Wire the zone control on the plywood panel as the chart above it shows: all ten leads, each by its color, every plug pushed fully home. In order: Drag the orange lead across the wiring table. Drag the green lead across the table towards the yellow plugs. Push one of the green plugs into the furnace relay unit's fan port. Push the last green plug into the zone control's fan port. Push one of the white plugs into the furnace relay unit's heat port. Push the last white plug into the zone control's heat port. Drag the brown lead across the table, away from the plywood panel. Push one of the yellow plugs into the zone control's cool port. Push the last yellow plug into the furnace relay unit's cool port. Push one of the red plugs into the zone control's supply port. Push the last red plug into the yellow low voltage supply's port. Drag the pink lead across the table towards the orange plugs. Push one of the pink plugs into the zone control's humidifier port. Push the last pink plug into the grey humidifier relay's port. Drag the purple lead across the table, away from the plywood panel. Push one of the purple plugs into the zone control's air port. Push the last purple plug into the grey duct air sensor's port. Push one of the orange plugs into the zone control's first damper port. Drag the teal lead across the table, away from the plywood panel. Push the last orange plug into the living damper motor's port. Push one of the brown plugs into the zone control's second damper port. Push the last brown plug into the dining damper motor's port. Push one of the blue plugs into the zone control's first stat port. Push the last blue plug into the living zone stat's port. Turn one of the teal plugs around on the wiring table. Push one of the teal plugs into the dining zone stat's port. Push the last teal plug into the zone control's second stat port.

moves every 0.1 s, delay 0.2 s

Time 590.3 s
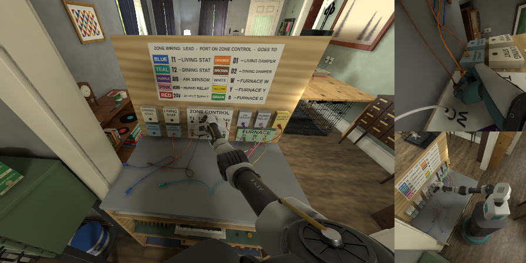C540 R507655426504580559400500507001t519536624i517558625m507545563r490543556l478542551e532599321 E475539

R502497504
hold
hold
R503496502
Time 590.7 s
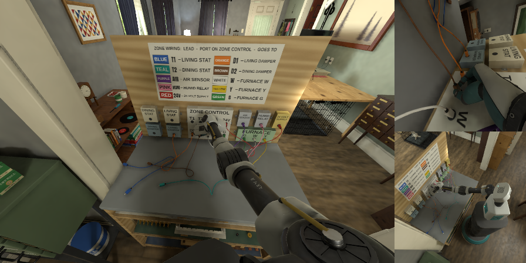C540 R507655426504581559400500507000t519537623i516558625m507545563r490543556l478542551e532598321 E475539

R504496501t496521492
R504496502
R504496503
R504496504
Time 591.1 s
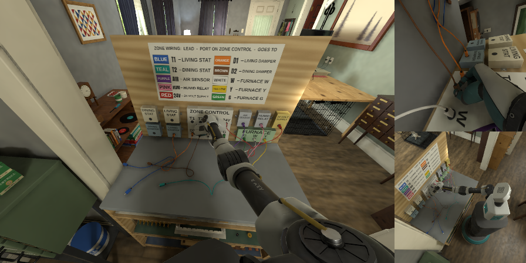C540 R507654426504580559400500507000t518537623i516558625m507545563r490543556l478542551e533600320 E475539

R503497505
R503497508
R503497509
R503496508
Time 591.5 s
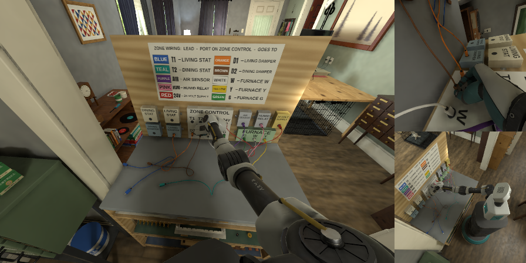C540 R508654426504581559400500507000t516536624i516558625m507545563r490543556l478542551e533599321 E475539

Rt502521491i504479491
hold
hold
hold
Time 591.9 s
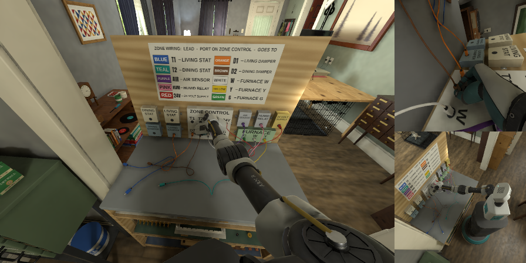C540 R508654427504580559400500507000t517536624i516558625m507545563r490543556l478542551e532594323 E475539

R502497502t500511496i502489496
R501497500500500500500t499500500i499500500
R500498498t500498500i499502500
R499498497t500496500i499503500
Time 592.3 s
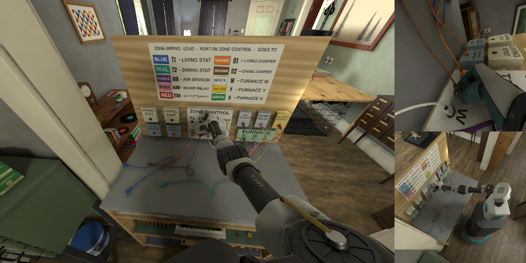C540 R508654427504580560400500507000t518536623i516559625m507545563r490543556l478542551e532595323 E475539

R499496497t499490500i500508500m500500502r500499502l500499502
R499494497t498490501i500509500m500498506r500497503l501498505
R498490495i500506500m500499504r500499505l500498505
R498488491m500499507r500499503l500498508
